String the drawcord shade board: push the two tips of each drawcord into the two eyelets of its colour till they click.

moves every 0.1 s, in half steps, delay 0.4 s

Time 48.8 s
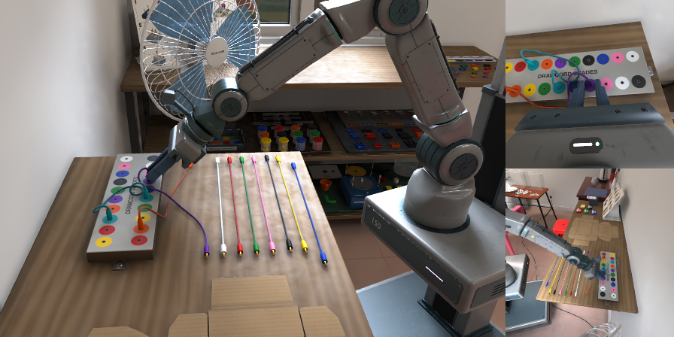C530 R450625462430571492490501600019e566538476

R518478503502500499500
R527472509509494495500
R535470516518484487500
R541474529531472474500
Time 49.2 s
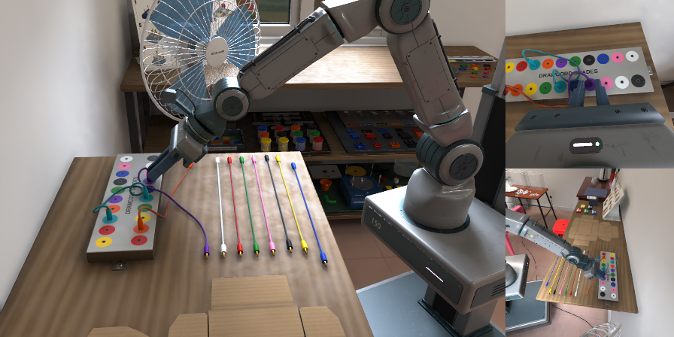C530 R451624462430571492490501599019e567538476

R546480540547458462500
R548488548560448452500
R547496553565440446500
R545502555571436443500
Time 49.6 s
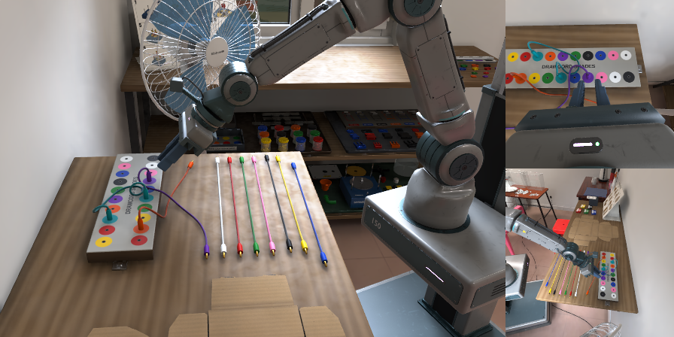C530 R457619465435576494482493598019e573534477

R547504558572436442500
R549506557572436442500
R549510557572436442500
R544514553568440447535
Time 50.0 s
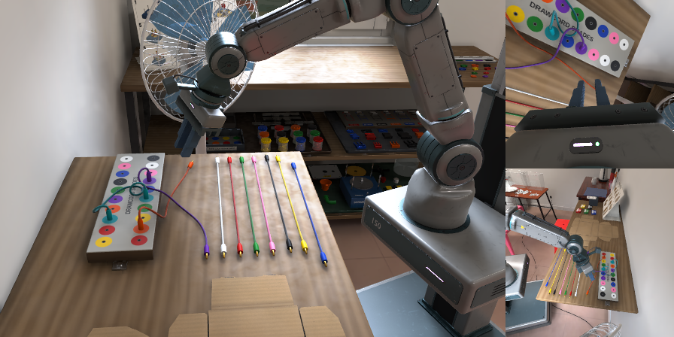C530 R467616475464593510441469575019e572534480

R540518546561446451500
R533522539549458461500
R523524526534470475500
R513522513519482486500
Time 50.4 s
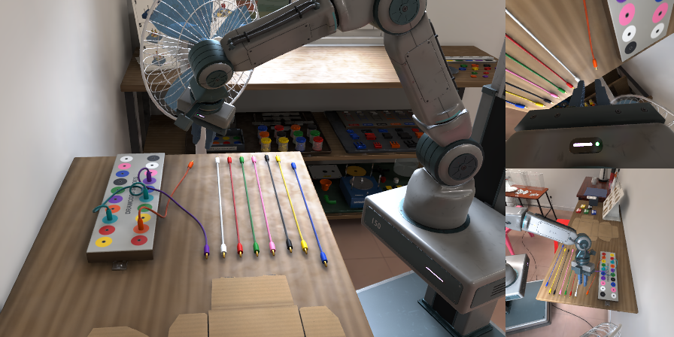C530 R477618486490588546405477523019e566538477

R505520504
R500518500
R500512500
R500508500
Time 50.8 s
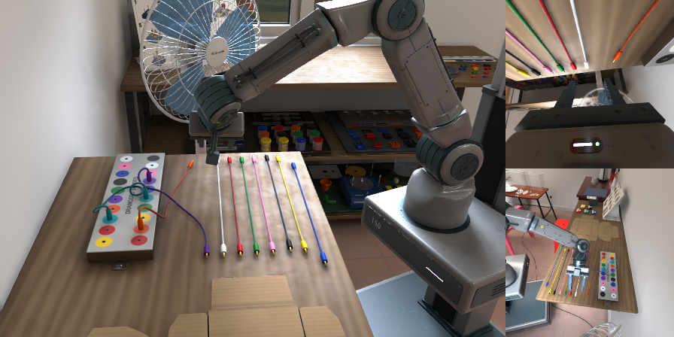C530 R483622493493572569400499492054e564540472

hold
hold
hold
R500504500500500500465
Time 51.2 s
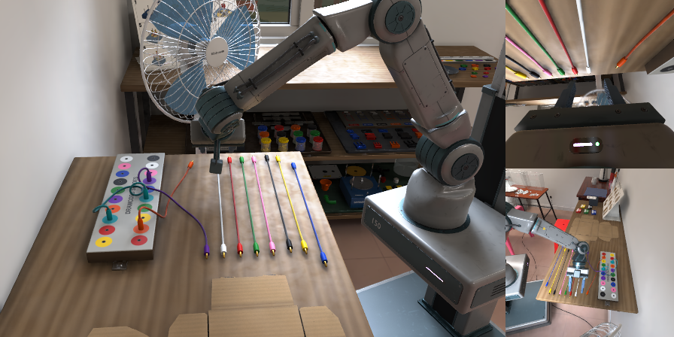C530 R483625494493571570400500490054e562541471

R500510500
R500518500
R500522500
R500526500
R500526500
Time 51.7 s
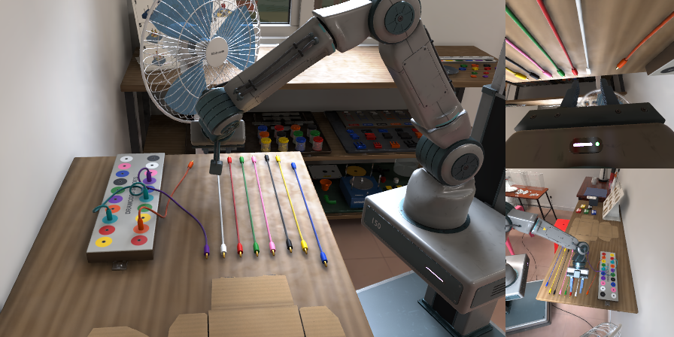C530 R483626494493571570400500490025e562541471

R500522500
R500514500
hold
hold
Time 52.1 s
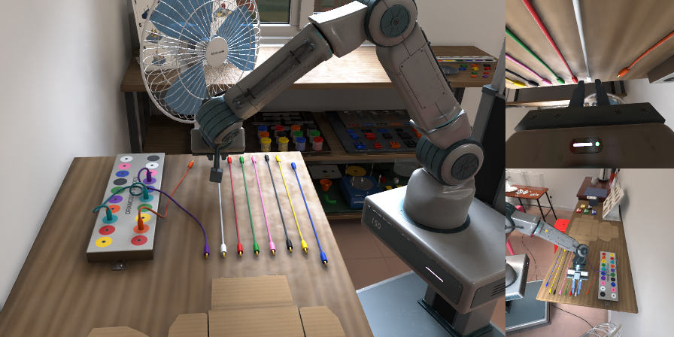C530 R483631494493571570400500490019e560542471

R500504500500502500481
hold
hold
hold
hold
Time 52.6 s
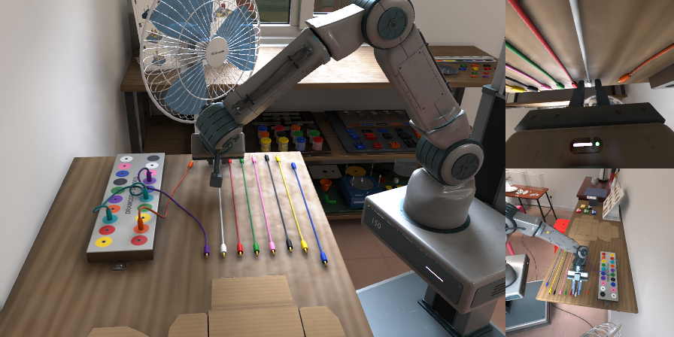C530 R483633494493571570400500490019e559543470

hold
hold
R500500500
R498494501497500499500
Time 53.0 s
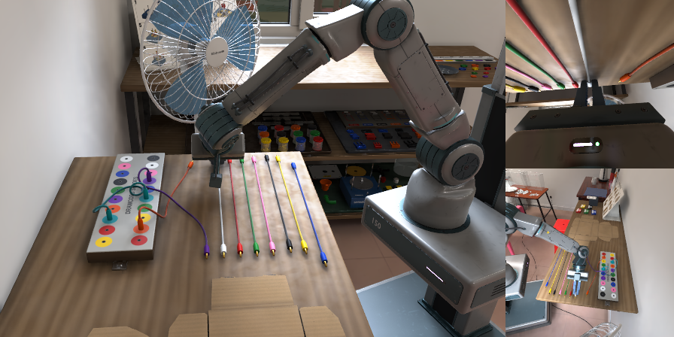C530 R484633494494571571400500491008e559544470

R497482499495502503500
R492468498491508508500
R480460491480518517500
R468458487466530525500
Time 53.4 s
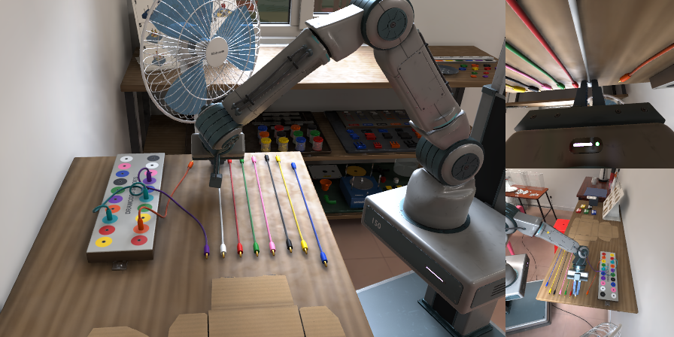C530 R484633493494571571400500491008e559543470

R457456484455542537500
R450456479445550545500
R445458475440554548500
R442458474437556550500
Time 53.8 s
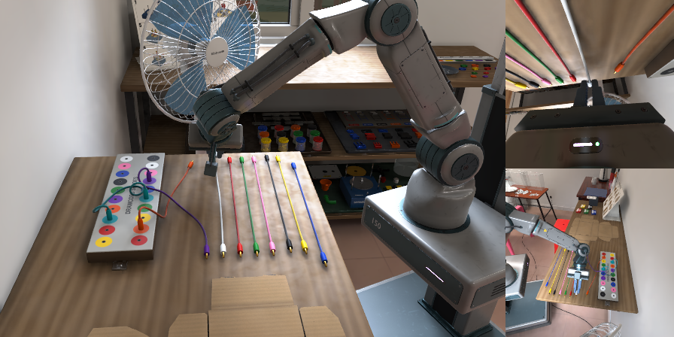C530 R482627493494575565400494497008e561542472

R440464475436558553500
R440472475435560554500
R442484474435558554500
R445494475437556550500
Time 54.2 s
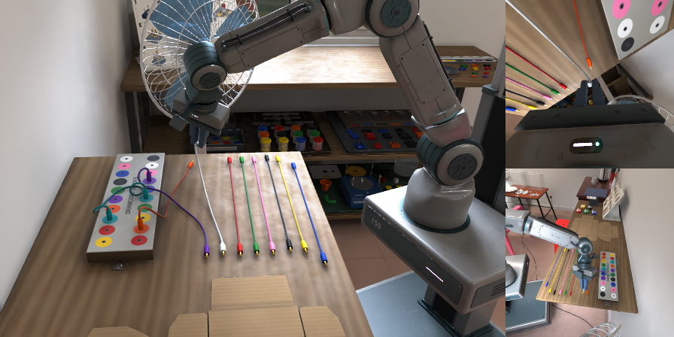C530 R472618488486592538412471537009e563539478

R451504478444552546500
R456512482451546542500
R467520485461534533500
R479526489473524521500
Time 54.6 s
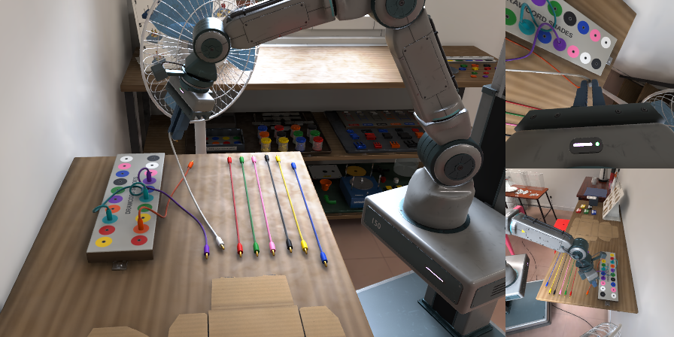C530 R459612483459591506449472581009e568536483

R490530495486512511500
R498530497
R500524500
R499516498
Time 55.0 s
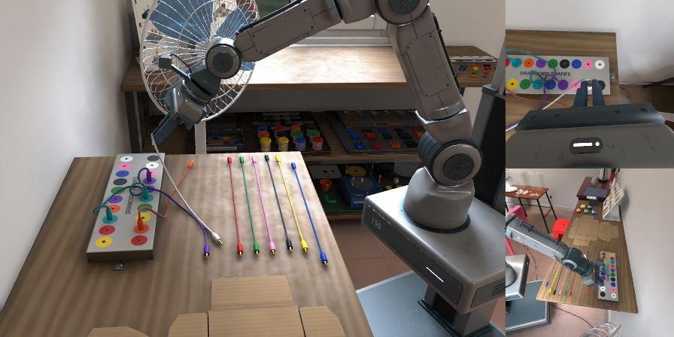C530 R450614480434575494485495599009e570536485

R500508500
R500504500
hold
hold
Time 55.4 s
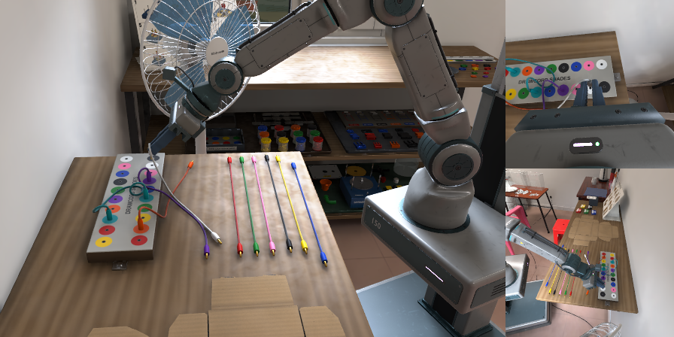C530 R449619479430571493490500600009e568537486

hold
R502504499
R502508499498500501500
R502510499
R500510500
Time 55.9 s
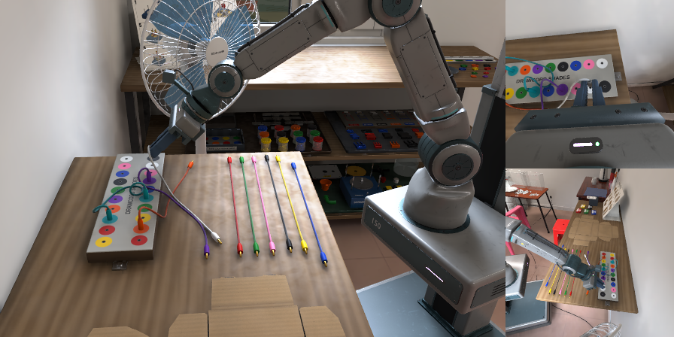C530 R448621479430571493490500600009e567537486

R500510500
R500512500
R500512500
R502516499501500497500
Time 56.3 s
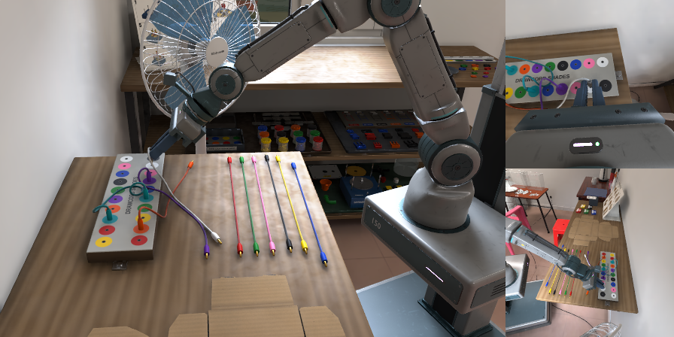C530 R449622479430571493490501600009e567537486

hold
hold
hold
R500514500
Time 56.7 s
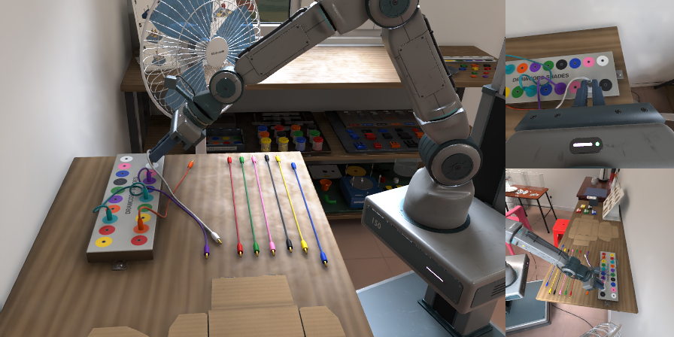C530 R449624479429571493491501600009e566538487

R500520500500500496500
R500526500
R502530499500500493500
R502532499
hold
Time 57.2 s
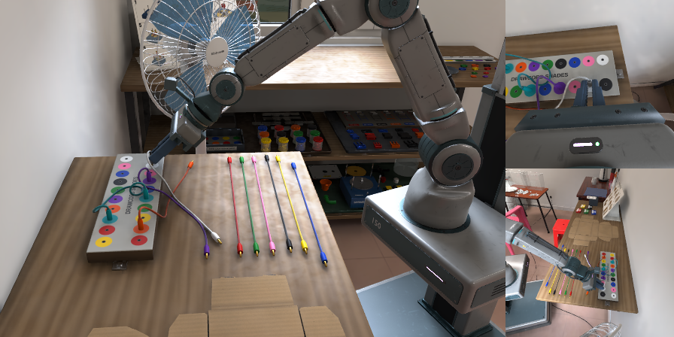C530 R449624479430571493491500600009e566538486

hold
hold
R500510500501500497500
R500500500499500498500
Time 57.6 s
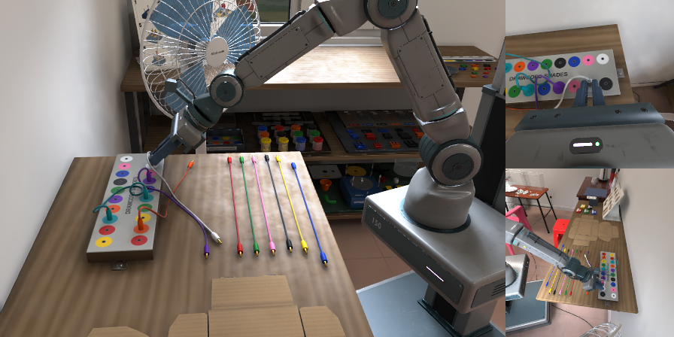C530 R449626479430571493491500600009e565538486

R500496500500500500500
R499492498
hold
hold
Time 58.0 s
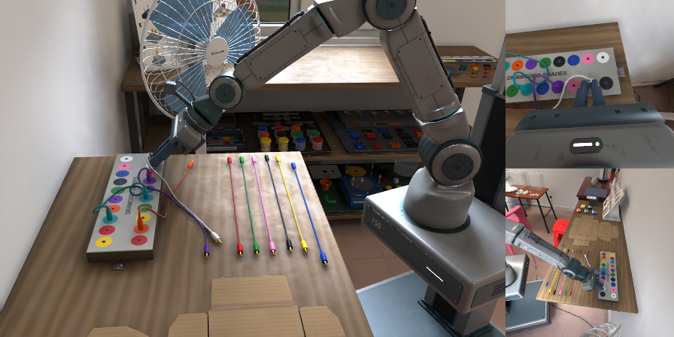C530 R449627479430571493491500600009e565539486

R500496500
R500500500500500504510
R500500500500500504506
hold
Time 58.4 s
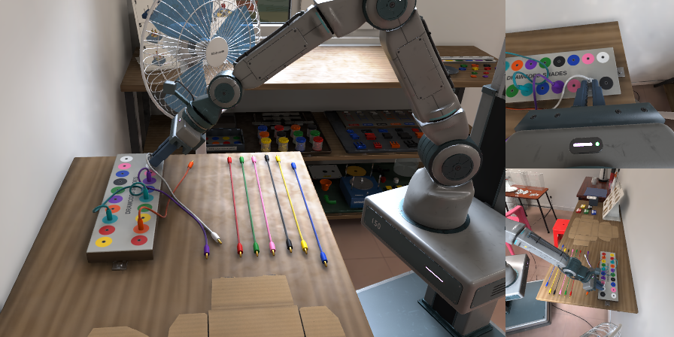C530 R449626479431572494491500600008e565538486

hold
R500500500
R497486499
R492470498
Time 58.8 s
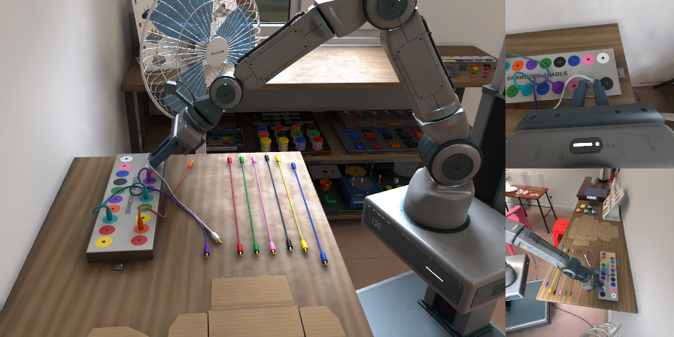C530 R449626479429571494491500600014e565538486

R489462497
R490468499
R493480500
R498494501500500500486
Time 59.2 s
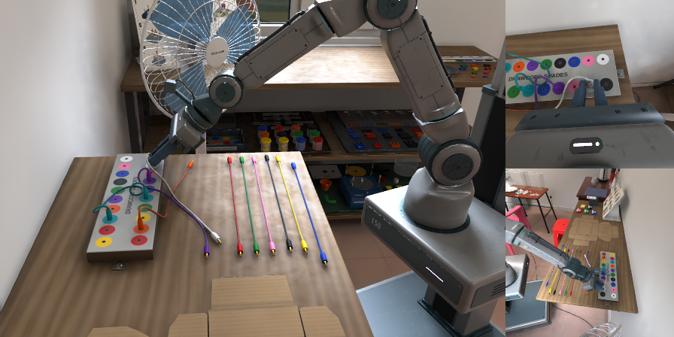C530 R448625479429571494491500600014e565538486

hold
R500504500
R500508500
R500516500499500498500
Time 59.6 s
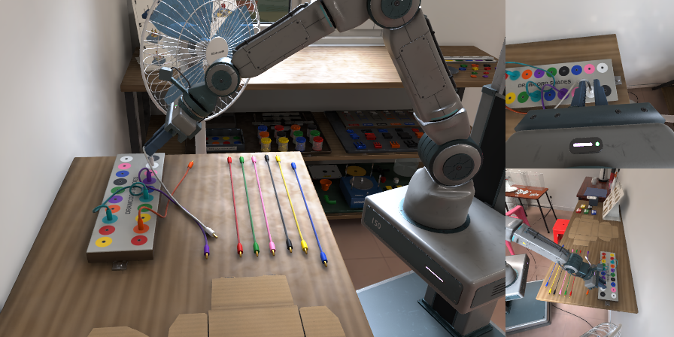C530 R446619478429571494491500600014e566537485

R499524503500500496500
R501532502501500495500
R503536501501500495500
R504536500500500493500
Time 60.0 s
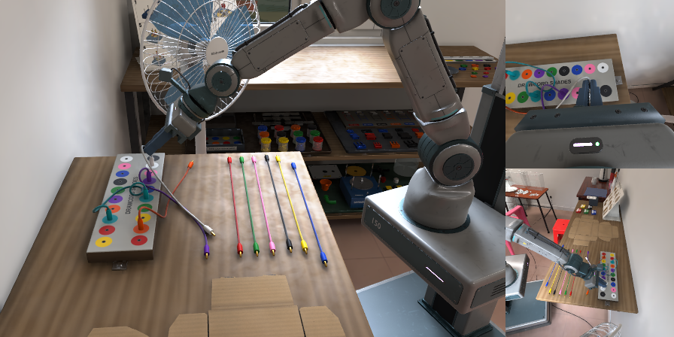C530 R446620478429570493491500600002e566538485

hold
hold
R502522499499500494500
R502512499500500496500
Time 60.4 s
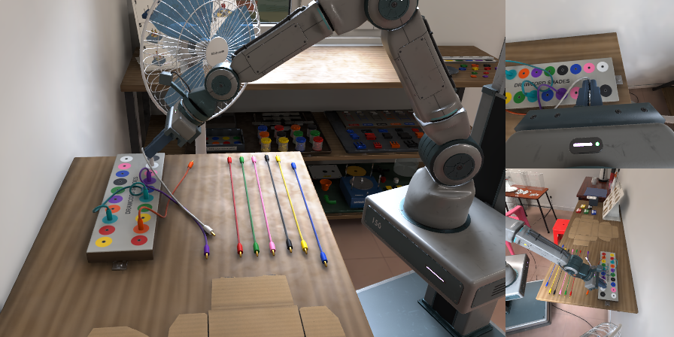C530 R446621478429570494491499600002e565538485

R500508500
R502510499501500497500
hold
hold
R501512502500500496517
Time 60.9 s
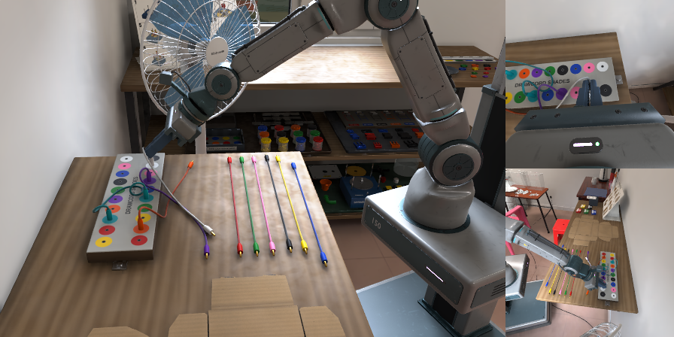C530 R446621478429570493491500600002e565538485

hold
hold
hold
R502498499
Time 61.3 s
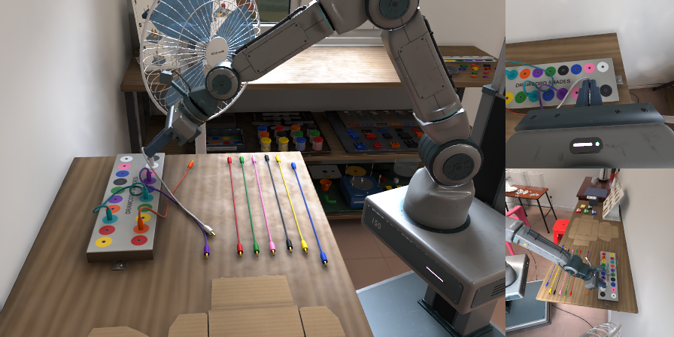C530 R446621478429570494491500600005e565538485

R504494500
R510488501
R517480501
R524474497499502498500
